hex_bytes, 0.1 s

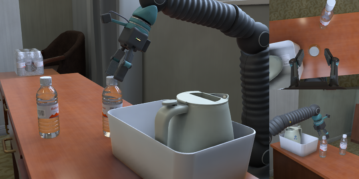R -55 157 810, -46 87 -19, -39 0 92, 64. Camera 335, 0 24 97, 100 0 0

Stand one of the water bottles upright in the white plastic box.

7FD80082B8008008007F7
